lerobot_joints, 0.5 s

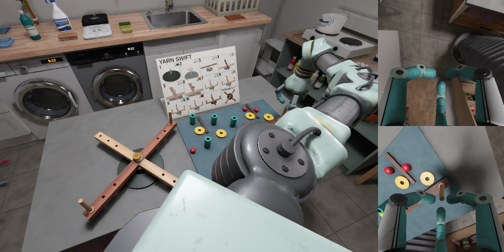R joints 104 120 -103 55 -128 103 -80, -14 -810 116, 0 0 -100, -96 28 0, 24, tips 0 -20 133, 17 10 132, -17 10 133. L joints 120 65 -105 122 -111 114 -70, 381 317 295, 0 0 -100, 3 -100 0, 22, tips 0 19 133, 17 -10 133, -16 -9 133. Torso joints 448. Base. Head -61 47. Camera 61 -71 633, 33 -59 -73, -87 -49 0
{"right_j1.pos": 104.4, "right_j2.pos": 119.8, "right_j3.pos": -103.0, "right_j4.pos": 54.7, "right_j5.pos": -127.5, "right_j6.pos": 103.3, "right_j7.pos": -80.4, "right_grip.pos": 17, "right_thumb_x.pos": 0.0, "right_thumb_y.pos": -20.3, "right_thumb_z.pos": 132.5, "right_index_x.pos": 17.4, "right_index_y.pos": 10.2, "right_index_z.pos": 132.5, "right_middle_x.pos": -17.0, "right_middle_y.pos": 9.9, "right_middle_z.pos": 132.6, "left_j1.pos": 119.8, "left_j2.pos": 64.5, "left_j3.pos": -105.3, "left_j4.pos": 122.2, "left_j5.pos": -110.8, "left_j6.pos": 114.2, "left_j7.pos": -69.7, "left_grip.pos": 16, "left_thumb_x.pos": 0.0, "left_thumb_y.pos": 18.9, "left_thumb_z.pos": 132.8, "left_index_x.pos": 17.0, "left_index_y.pos": -9.6, "left_index_z.pos": 132.8, "left_middle_x.pos": -16.4, "left_middle_y.pos": -9.5, "left_middle_z.pos": 132.9, "t1.pos": 448.0, "forward.pos": 0.0, "left.pos": 0.0, "turn_left.pos": 0.0, "pan.pos": -60.6, "tilt.pos": 47.0}

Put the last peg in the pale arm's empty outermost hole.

{"right_j1.pos": 115.7, "right_j2.pos": 120.8, "right_j3.pos": -113.3, "right_j4.pos": 51.4, "right_j5.pos": -129.2, "right_j6.pos": 97.8, "right_j7.pos": -80.0, "right_grip.pos": 13, "right_thumb_x.pos": 0.0, "right_thumb_y.pos": -18.5, "right_thumb_z.pos": 133.1, "right_index_x.pos": 16.4, "right_index_y.pos": 9.4, "right_index_z.pos": 132.7, "right_middle_x.pos": -16.0, "right_middle_y.pos": 9.1, "right_middle_z.pos": 132.8, "left_j1.pos": 119.7, "left_j2.pos": 64.5, "left_j3.pos": -105.3, "left_j4.pos": 122.2, "left_j5.pos": -110.8, "left_j6.pos": 114.2, "left_j7.pos": -69.7, "left_grip.pos": 16, "left_thumb_x.pos": 0.0, "left_thumb_y.pos": 19.4, "left_thumb_z.pos": 133.1, "left_index_x.pos": 16.9, "left_index_y.pos": -9.5, "left_index_z.pos": 132.7, "left_middle_x.pos": -16.3, "left_middle_y.pos": -10.1, "left_middle_z.pos": 133.2, "t1.pos": 448.4, "forward.pos": 0.1, "left.pos": 0.1, "turn_left.pos": 0.0, "pan.pos": -60.6, "tilt.pos": 47.0}
